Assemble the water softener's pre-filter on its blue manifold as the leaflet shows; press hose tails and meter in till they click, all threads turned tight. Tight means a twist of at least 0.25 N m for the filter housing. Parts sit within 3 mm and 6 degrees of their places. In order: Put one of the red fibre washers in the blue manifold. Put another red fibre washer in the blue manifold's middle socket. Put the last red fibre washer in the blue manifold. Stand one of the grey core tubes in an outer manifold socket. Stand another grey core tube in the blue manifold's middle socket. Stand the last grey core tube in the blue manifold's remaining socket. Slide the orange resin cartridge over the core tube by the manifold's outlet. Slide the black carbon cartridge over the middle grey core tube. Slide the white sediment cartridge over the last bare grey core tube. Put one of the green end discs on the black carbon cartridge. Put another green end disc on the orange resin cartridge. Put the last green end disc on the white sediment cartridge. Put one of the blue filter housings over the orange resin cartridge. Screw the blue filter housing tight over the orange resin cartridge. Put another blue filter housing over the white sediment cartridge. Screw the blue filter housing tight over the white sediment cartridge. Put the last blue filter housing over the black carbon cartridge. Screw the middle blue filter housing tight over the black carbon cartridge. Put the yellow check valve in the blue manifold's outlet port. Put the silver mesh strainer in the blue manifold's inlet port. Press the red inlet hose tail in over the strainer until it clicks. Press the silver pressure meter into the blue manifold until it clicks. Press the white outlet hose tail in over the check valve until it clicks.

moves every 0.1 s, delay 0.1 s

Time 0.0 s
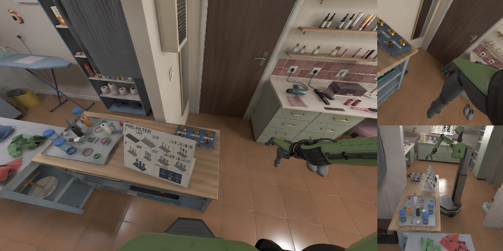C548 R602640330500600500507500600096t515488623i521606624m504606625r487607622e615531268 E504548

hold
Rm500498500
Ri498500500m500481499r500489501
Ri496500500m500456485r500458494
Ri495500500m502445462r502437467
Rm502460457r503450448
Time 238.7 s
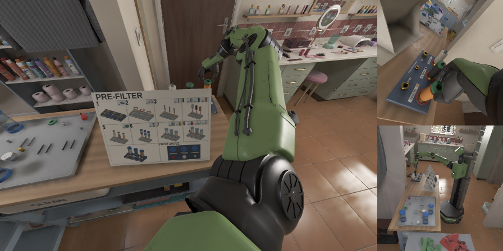C548 R524588415503600502400503500032t515523624i524570626m506571625r490543556e545532347 E451548

hold
hold
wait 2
R499504499
R500508499500501500500
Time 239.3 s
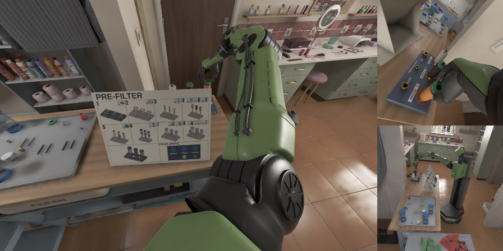C548 R524588415503600502400503500032t515523624i524570626m506571625r490543556e545532347 E451548

hold
R500502500
hold
hold
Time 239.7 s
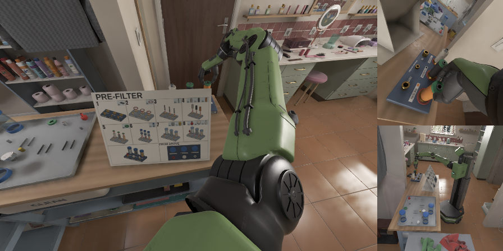C548 R524590415503600502400503501032t515523624i524570626m506571625r490543556e546532347 E451548

Rt500506499i500497499m500496499
Rt500502500i500499500m500499500
Rt500499500i500501500m500501500
Rt500498500i500502500m500502500
Rt500497500i500504500m500503500
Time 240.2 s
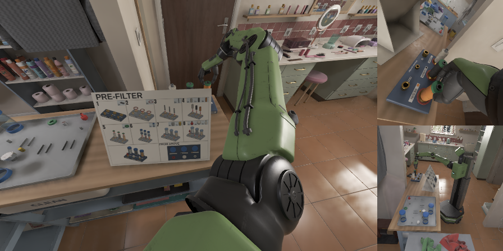C548 R524590415503600502400503501035t515522624i524571626m506572626r490543556e546532347 E451548

Rt500496500i500505500m500504500
Rt500494500i500508500m500507500r500498504
Rt500494500r500499505
Ri500503500r500499505
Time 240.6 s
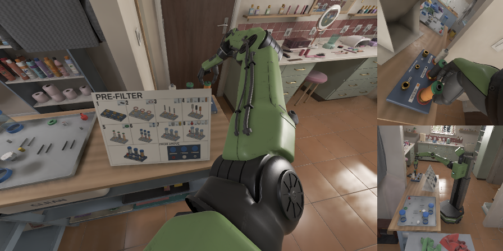C548 R524590415503600502400503501044t515518624i524577626m506576626r490542557e546532347 E451548

Rr500499505
Rr500499505
Rr500499504
hold
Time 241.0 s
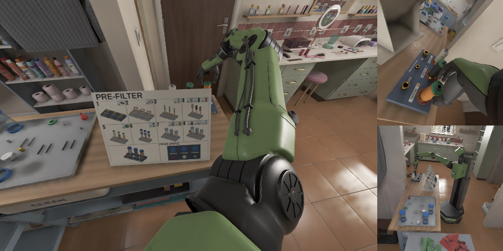C548 R524590415503600502400503501051t515514624i524580626m506580626r490541565e546532347 E451548

hold
R499490500500500501500
R497480500
R490478500500500502500
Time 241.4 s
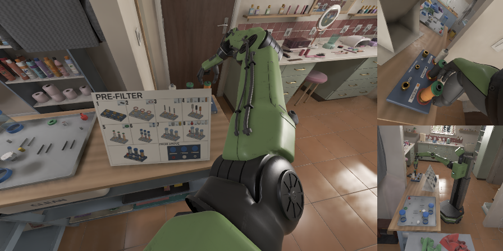C548 R524589415502600501400502501051t515514624i524580626m506580626r490540566e546532347 E451548

R481483500500502503500
R471489500500503503500
R463493498500504503500
R456496496500504504500
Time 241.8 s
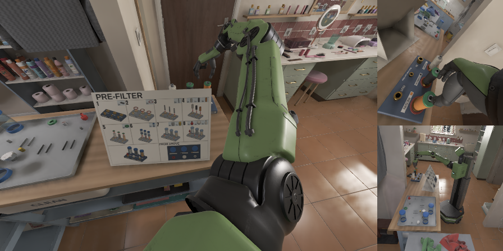C548 R515581415498600502400498504051t515514624i524580626m506580626r490540566e544526346 E451548

R455497493500505504500
R462497492500504504500
R471497494501503503500
R484499496501502502500
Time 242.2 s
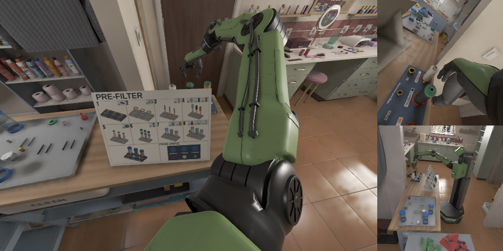C548 R498580412493600502401493510051t515514624i524580626m506580626r490540566e542520344 E451548

hold
hold
hold
hold
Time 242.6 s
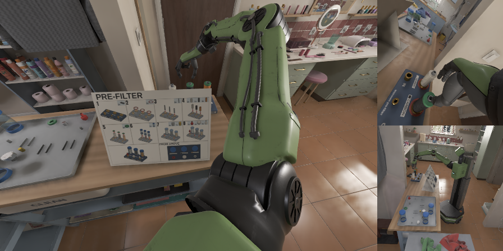C548 R495580412492600502401492511051t515514624i524580626m506580626r490540566e542520344 E451548

B500500504
B500500513
B500500524
R498499500500500500500 B500500534
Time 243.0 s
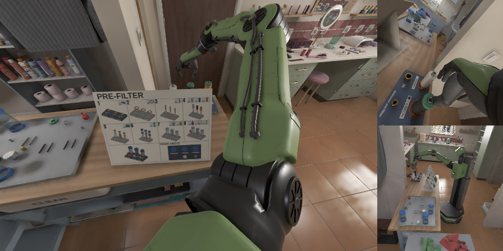C548 R495580412492600502401492511051t515514624i524580626m506580626r490540566e541520344 E451548

B500500542
R498500499 B500500550
B500500558
B500500565
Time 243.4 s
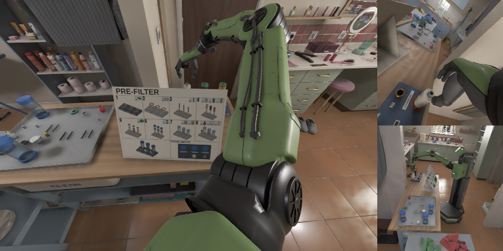C548 R495579412492600502401492511051t515514624i524580626m506580626r490540566e542520344 E451548

R499499500 B500500571
B500500575
R499499499 B500500579
B500500581
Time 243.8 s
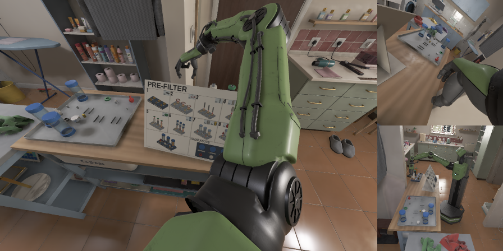C548 R494579411492600502401492511051t515514624i524580626m506580626r490540566e539520344 E451548

R499500499 B500500584
B500500584
B500500583
B500500580
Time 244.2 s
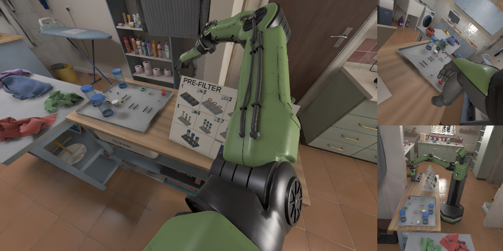C548 R494579411492600502401492511051t515514624i524580626m506580626r490540566e543520343 E451548

B500500577
B500500573
B500500568
B500500561
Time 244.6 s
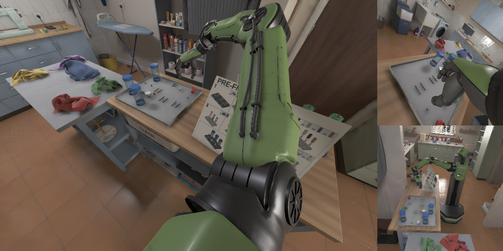C548 R494579411492600502401492511051t515514624i524580626m506580626r490540566e543520343 E451548

R501499500 B500500553
B500500546
R501500500 B500500537
R501500500 B500500528
